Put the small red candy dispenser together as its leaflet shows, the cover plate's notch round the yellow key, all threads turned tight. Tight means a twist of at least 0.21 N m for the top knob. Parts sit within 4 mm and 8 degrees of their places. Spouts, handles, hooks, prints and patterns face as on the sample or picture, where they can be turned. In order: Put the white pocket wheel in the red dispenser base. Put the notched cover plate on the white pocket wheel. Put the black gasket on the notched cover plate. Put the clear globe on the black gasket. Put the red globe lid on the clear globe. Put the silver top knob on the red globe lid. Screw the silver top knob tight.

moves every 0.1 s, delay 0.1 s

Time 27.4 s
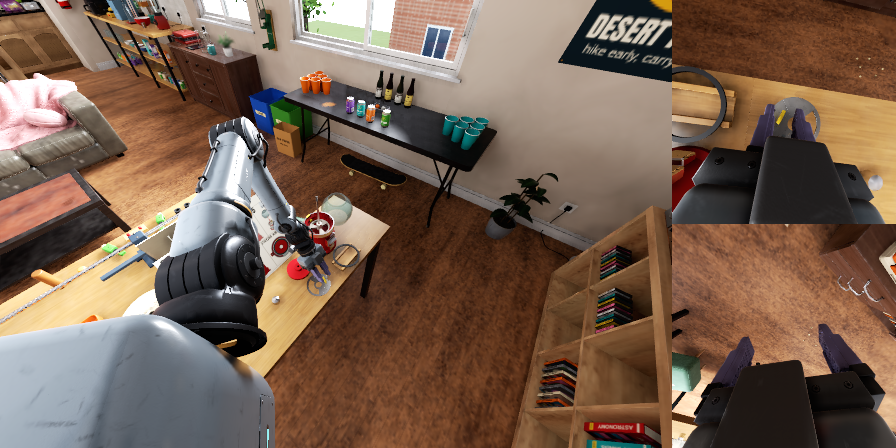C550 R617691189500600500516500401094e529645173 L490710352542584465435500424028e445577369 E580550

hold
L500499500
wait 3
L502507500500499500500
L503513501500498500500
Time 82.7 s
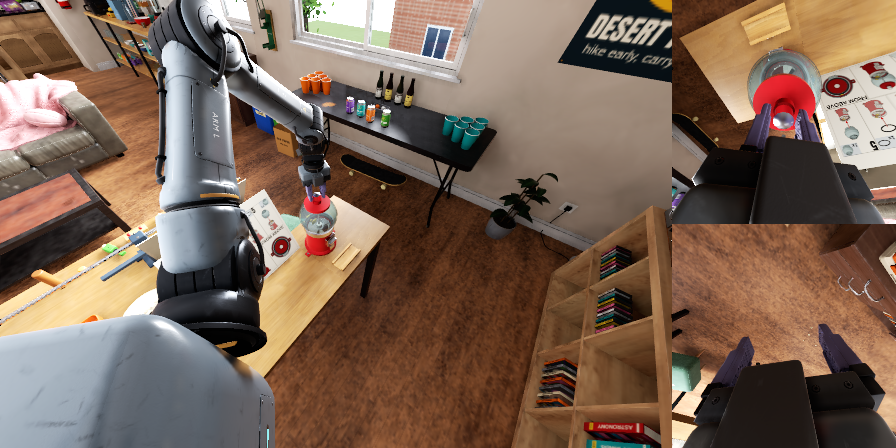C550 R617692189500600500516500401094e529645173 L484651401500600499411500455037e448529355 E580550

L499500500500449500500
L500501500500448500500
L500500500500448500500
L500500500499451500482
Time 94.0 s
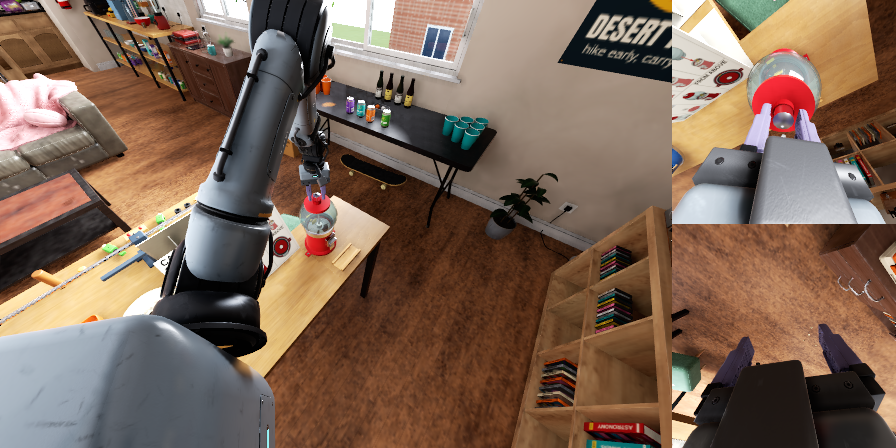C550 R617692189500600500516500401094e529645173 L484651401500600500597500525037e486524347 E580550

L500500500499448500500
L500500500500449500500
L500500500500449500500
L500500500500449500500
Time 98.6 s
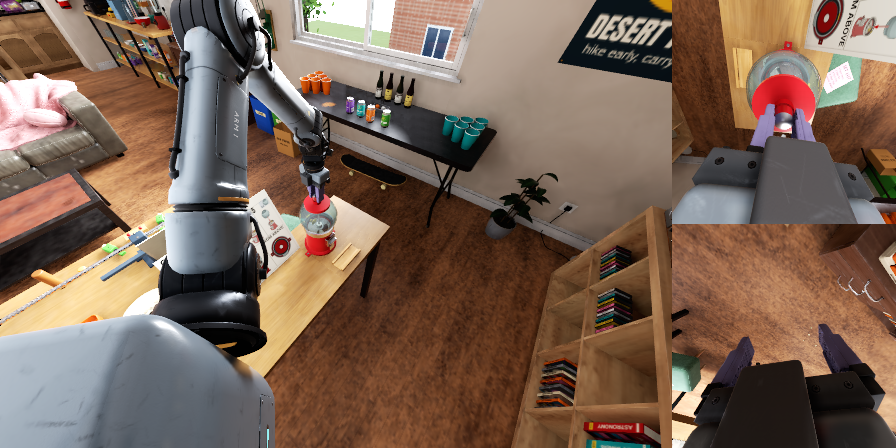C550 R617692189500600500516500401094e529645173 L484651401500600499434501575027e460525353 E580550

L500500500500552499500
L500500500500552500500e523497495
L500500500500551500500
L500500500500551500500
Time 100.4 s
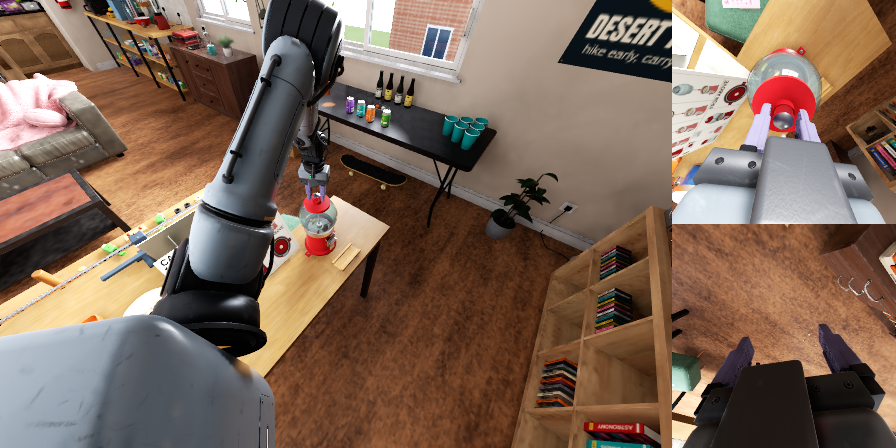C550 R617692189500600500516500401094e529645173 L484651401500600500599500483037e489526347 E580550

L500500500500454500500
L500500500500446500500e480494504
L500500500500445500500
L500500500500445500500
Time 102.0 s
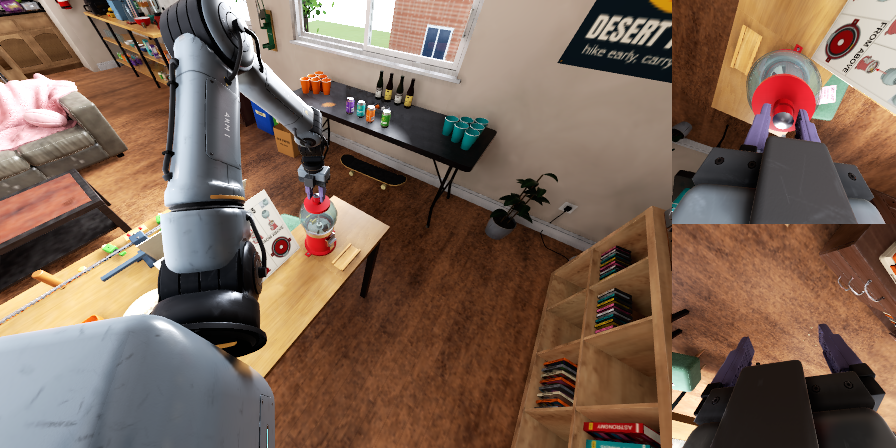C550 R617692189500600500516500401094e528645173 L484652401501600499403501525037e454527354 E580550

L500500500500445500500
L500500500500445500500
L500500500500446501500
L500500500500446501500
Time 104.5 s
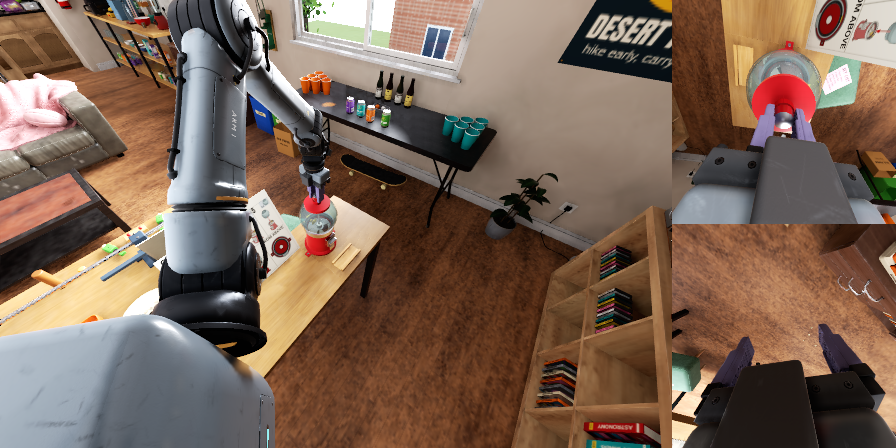C550 R617692189500600500516500401094e529645173 L484652401500600499431501572027e459525353 E580550

L500500500500552500500
L500500500500552500500
L500500500500553500500
L500500500500552500500
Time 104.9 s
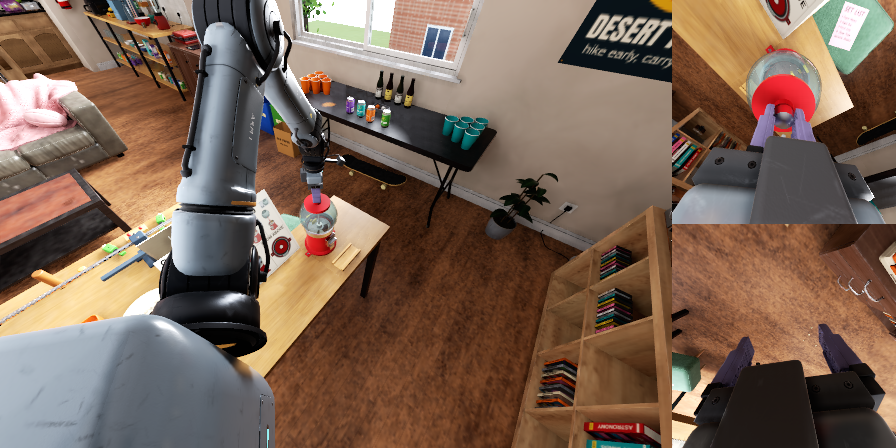C550 R617692189500600500516500401094e529645173 L484652401500600499503501600027e468523351 E580550

L500500500500552499500e523500495
L499500501500553499500
L499500501500553500500
L500500500500553500500
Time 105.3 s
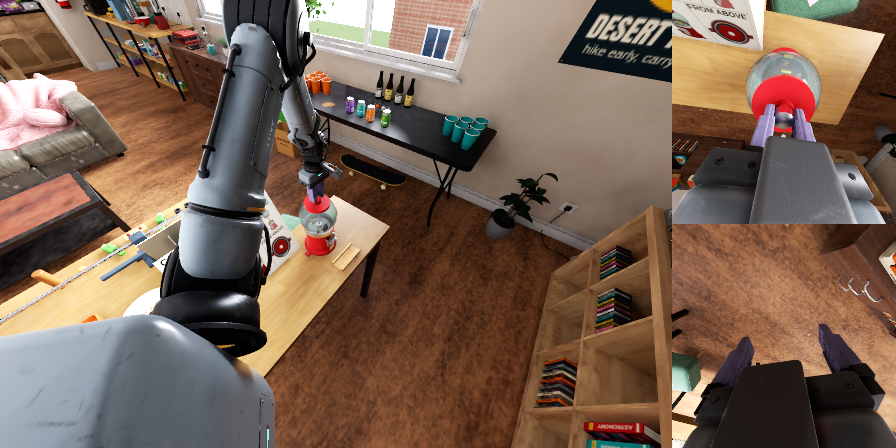C550 R617692189500600500516500401094e529645173 L484652401501600500573500568028e478523349 E580550

L500500500500549500500
L500500500500530500500
L500500500500511500500
hold
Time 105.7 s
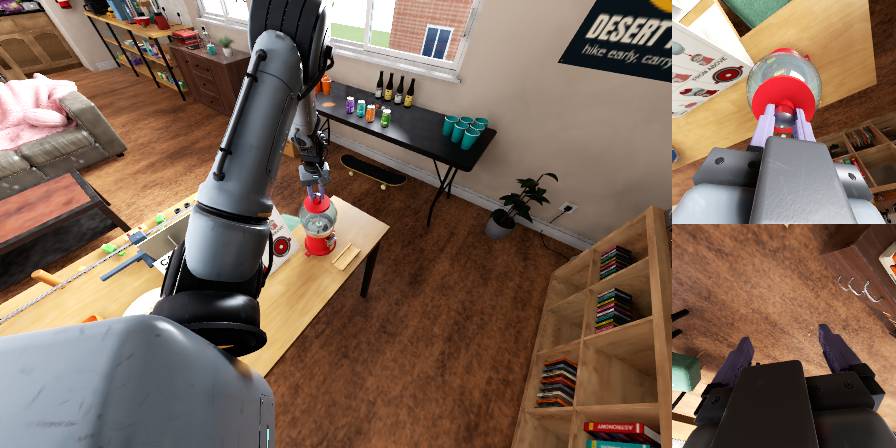C550 R617692189500600500516500401094e528645173 L484652401500600499598500519027e485525348 E580550

L500500500500501500490
hold
L500500500500501500500
L500500500500503500500
L500500500500508500500
L500500500500513500500
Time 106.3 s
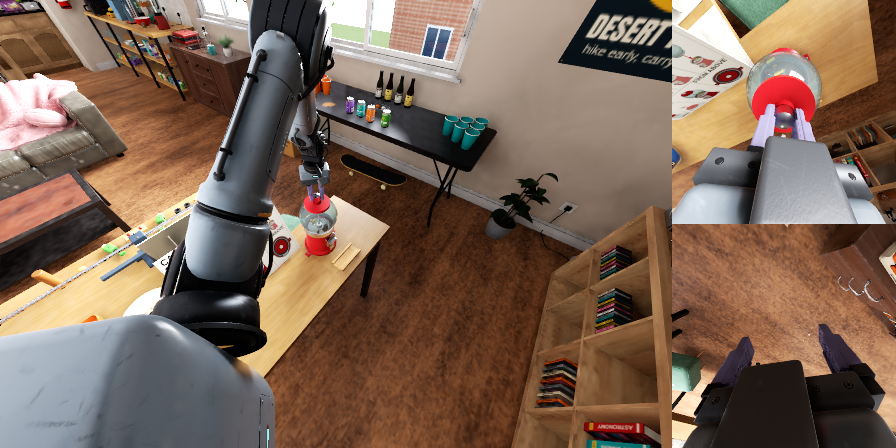C550 R617692189500600500516500401094e529645173 L484652401500600499599500517027e485525348 E580550

L500500500500518500500
L500500500500521500500
L500500500500514500500
hold
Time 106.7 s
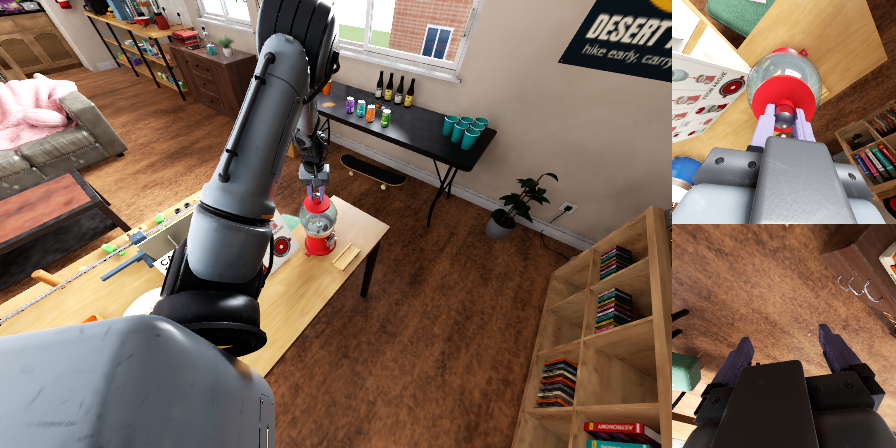C550 R617692189500600500516500401094e529645173 L484652401500600499600500493027e488526347 E580550

hold
L500500501500507500517
L500500501500512500500
L500500500
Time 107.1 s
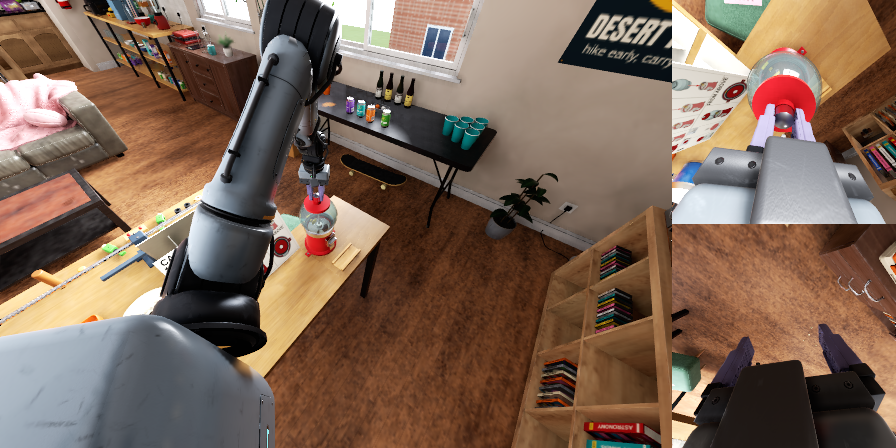C550 R617692189500600500516500401094e529645173 L484652401500600499599500485027e489526347 E580550

L500500500501503500500
hold
hold
hold
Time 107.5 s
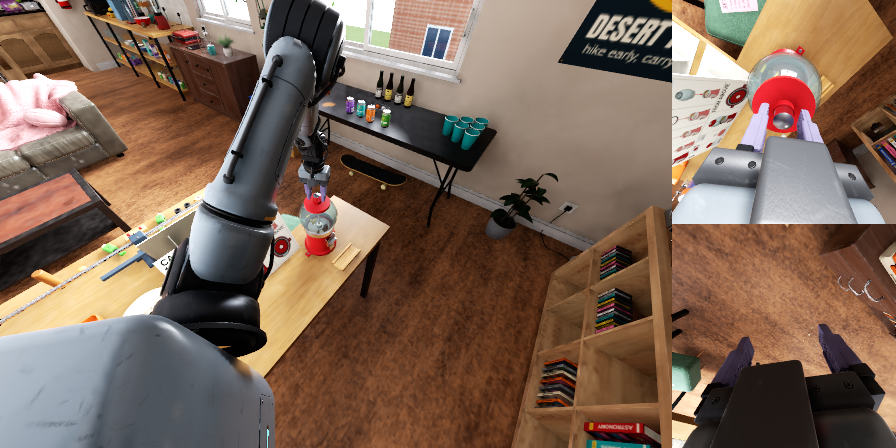C550 R617692189500600500516500401094e529645173 L484652401500600500598500478044e490526347 E580550

hold
L500492500
L499483500
L496475500
L490473501e485482491
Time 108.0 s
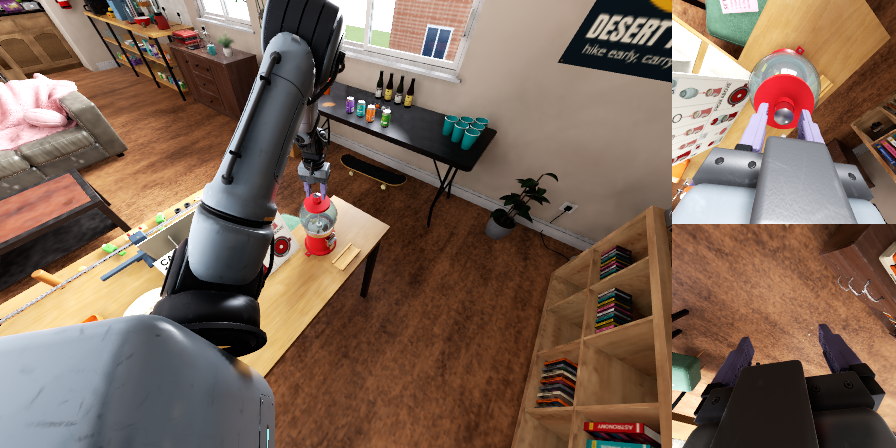C550 R617692189500600500516500401094e529645173 L484648401500600500598500478044e490524345 E580550

L477479504499500499500e487489497
L465487505e499501502
L465491504e507507503
L472493503e507508503
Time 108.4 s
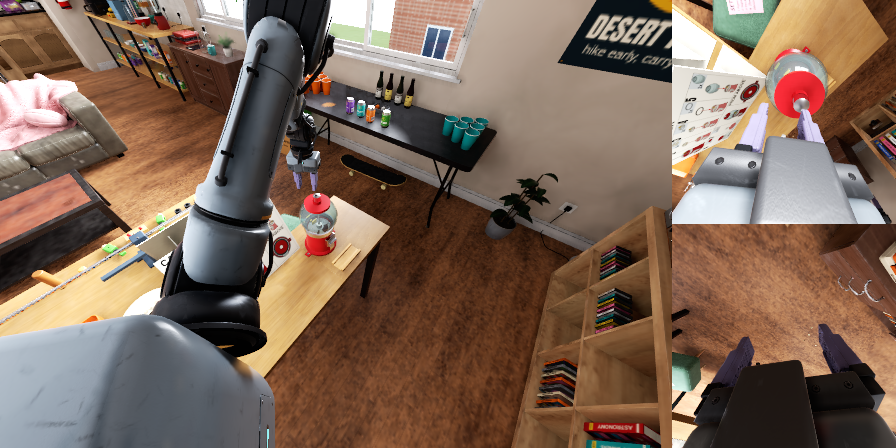C550 R617692189500600500516500401094e529645173 L474639403501600499598499478044e486520343 E580550

L479496502500500501500e504506504
L486498501e502504503
L493499501e501503502
hold
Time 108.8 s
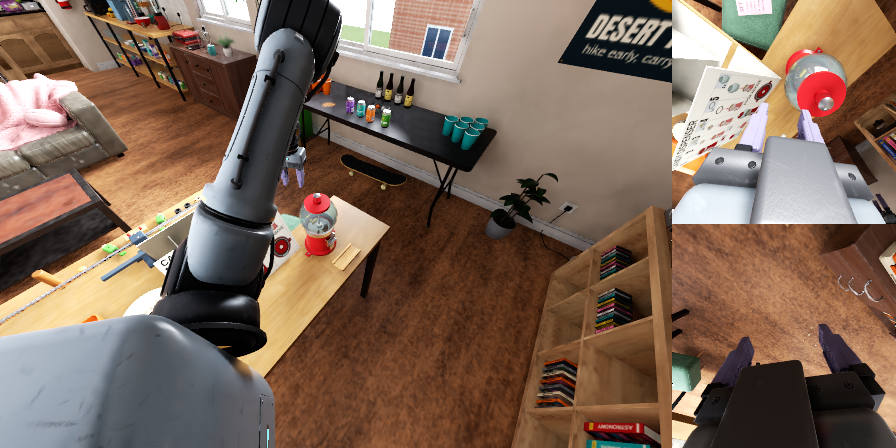C550 R617692189500600500516500401094e529645173 L465637404500600499598500478044e488522344 E580550

hold
hold
hold
hold
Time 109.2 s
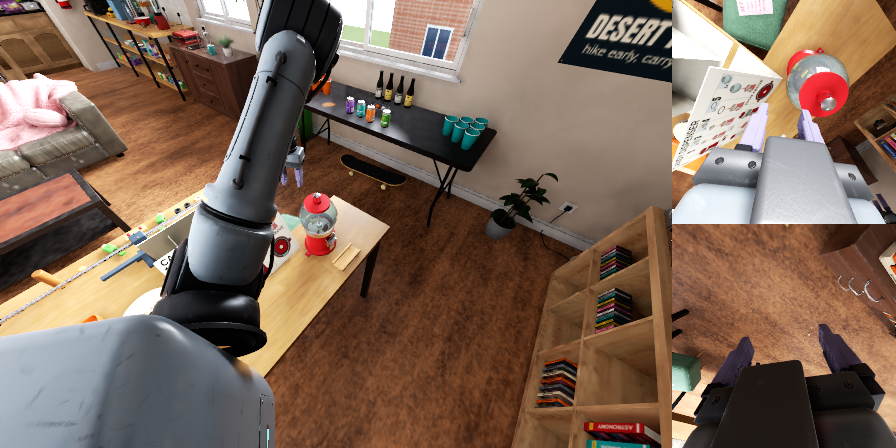C550 R617692189500600500516500401094e529645173 L464636404500600499598500478044e488523345 E580550

hold
hold
hold
hold
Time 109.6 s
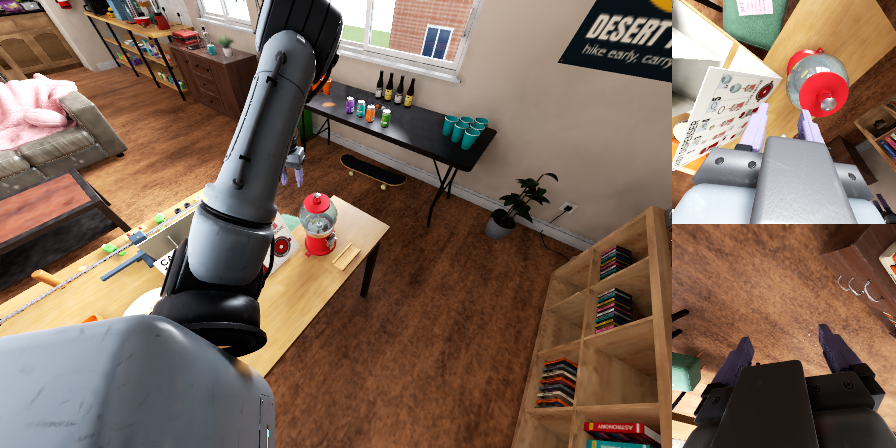C550 R617692189500600500516500401094e529645173 L464636404500600499598500478044e488523345 E580550

done
